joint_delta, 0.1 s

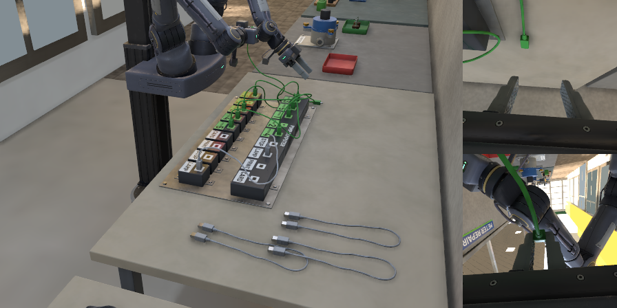R joints 42 20 17 111 52 87 46, 381 -173 289, 4 100 -9, -100 4 1, 15. L joints -45 56 -13 98 -97 31 -58, 571 -53 109, 75 2 -67, -2 100 0, 57. Torso joints 524. Base. Camera 890 -1769 754, -30 81 -50, 94 34 0

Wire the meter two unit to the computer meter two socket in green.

R500500500500500500500485 L508580491438421504586473 B500500500
